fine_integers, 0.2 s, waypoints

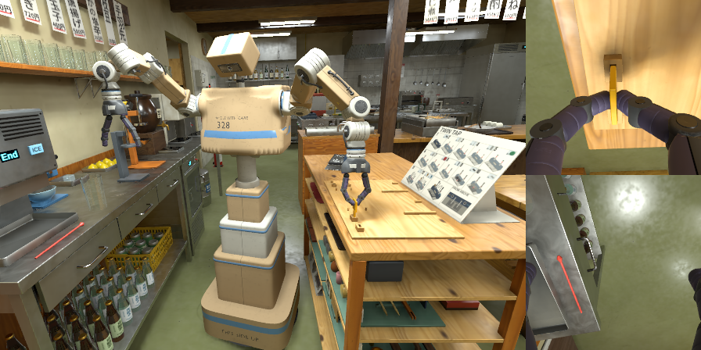R 490 -282 1140, 0 0 -100, 0 100 0, 126, tips 0 -74 146, 0 74 147. L 356 520 927, 17 4 -98, -24 97 0, 0, tips 0 8 145, 0 -7 146. Base. Camera 1240 477 1296, -91 -29 -30, -29 96 -4
48964,-28207,113965,21,-31388,22,12610,0,-7441,14611,0,7366,14673,35583,52044,92746,-3607,29441,252,0,0,827,14496,0,-695,14593,0,0,0

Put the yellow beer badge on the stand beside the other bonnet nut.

48968,-28247,113965,16,-31405,0,12610,0,-7436,14613,0,7360,14675,34325,53417,100777,-3439,29454,413,0,0,-1019,13410,0,2189,12773,-5,-8,1
